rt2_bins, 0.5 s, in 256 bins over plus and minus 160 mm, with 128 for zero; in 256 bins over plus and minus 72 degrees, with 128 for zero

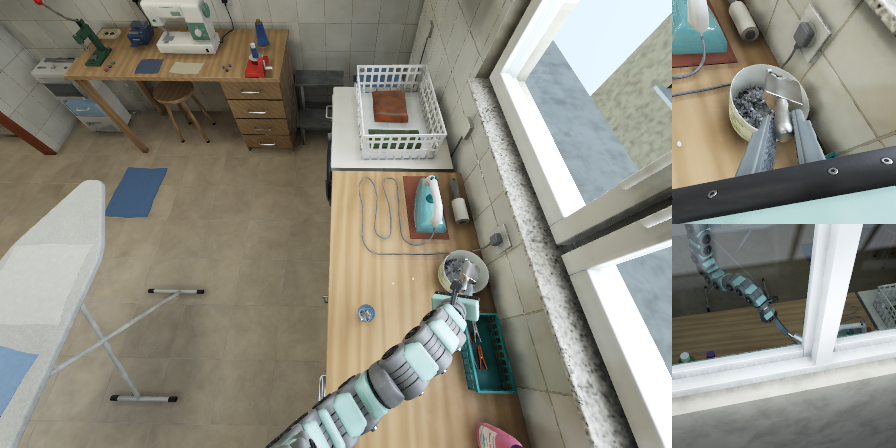R 641 -196 183, 76 -22 -61, 20 -82 53, 21. Base. Camera 274 34 973, 39 24 -89, 53 -85 0

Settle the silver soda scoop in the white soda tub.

0 133 125 123 108 146 137 254 128 128 128
